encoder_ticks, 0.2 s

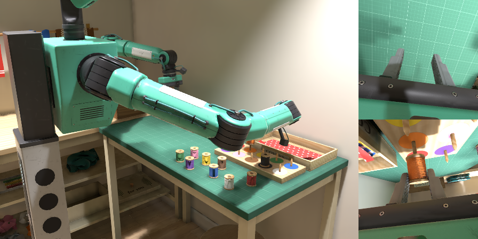R joints 61 48 -65 71 -58 78 -86, 657 -273 892, -10 77 -63, -99 -12 1, 32. L joints 94 45 -98 112 -87 76 -16, 536 156 960, 2 -15 -99, -99 -12 0, 50. Torso joints 632. Base. Camera -277 -1254 1395, 49 81 -31, 85 -52 -2
2737,2594,1308,2851,1390,2936,1072,32,3115,2559,929,3326,1053,2907,1861,50,632,0,0,2048

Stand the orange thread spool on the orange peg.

2733,2592,1307,2848,1388,2933,1068,24,3115,2559,929,3326,1053,2907,1861,50,632,0,0,2048
